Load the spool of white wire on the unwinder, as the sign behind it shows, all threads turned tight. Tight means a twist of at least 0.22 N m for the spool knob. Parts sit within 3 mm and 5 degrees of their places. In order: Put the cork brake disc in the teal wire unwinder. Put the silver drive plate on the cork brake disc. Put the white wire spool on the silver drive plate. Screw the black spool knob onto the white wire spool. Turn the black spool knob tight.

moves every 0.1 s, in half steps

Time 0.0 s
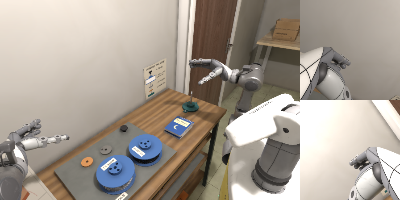C533 R545587443402518489483465592104t509490633i525612635m507613635r489613631e611670448 L418590355543526587590500455103t509510633i525388635m507387635r489387631e442632236

R503498497 L501498496
B496503496
B485511487
B473520476
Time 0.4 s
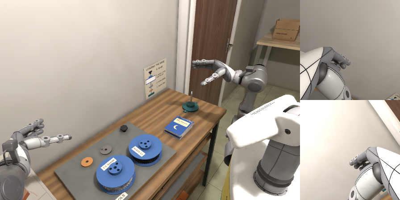C533 R548588442402518491485465593104t509490633i525612635m507613635r489613631e615670445 L419591356545526586589499454103t509510633i525388635m507387635r489387631e442632235

B465525469
B465525469
B473520476
B487510488
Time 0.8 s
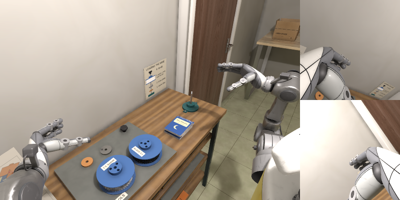C533 R572587426401517500493464593104t509490633i525612635m507613635r489613631e636670427 L436589352552526582584501446103t509510633i525388635m507387635r489387631e446632232

hold
hold
hold
hold
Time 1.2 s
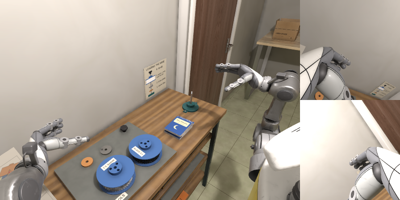C533 R570588428402518500493465593104t509490633i525612635m507613635r489613631e637670426 L434591355552526581584500446103t509510633i525388635m507387635r489387631e446632233

hold
hold
hold
L500500500
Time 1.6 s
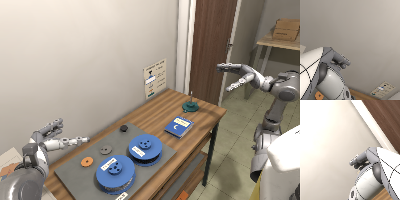C533 R570587428402518500493465593104t509490633i525612635m507613635r489613631e637670426 L435590354552526581584500446103t509510633i525388635m507387635r489387631e446632232

R501498498
hold
hold
Rr499483501
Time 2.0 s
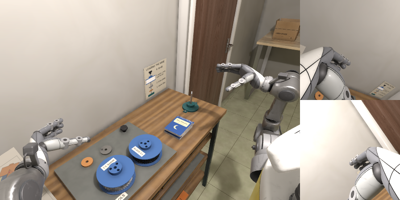C533 R570587428402518500493465593104t509490633i525612635m507613635r489613631e637670426 L435590354552526581584500446103t509510633i525388635m507387635r489387631e446632232

Rr499454491
Ri501500500r500434460
Rr501452443
Rr502480453
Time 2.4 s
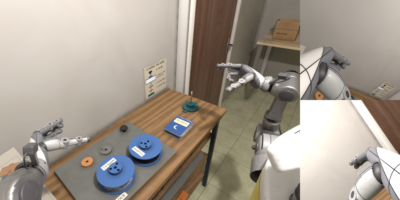C533 R570587428402518500493465593104t509490633i526612635m507613635r488543584e637670426 L435590354552526581584500446103t509510633i525388635m507387635r489387631e446632232

hold
hold
Rr500500498
R500498494500498500500
R495496490498494501500
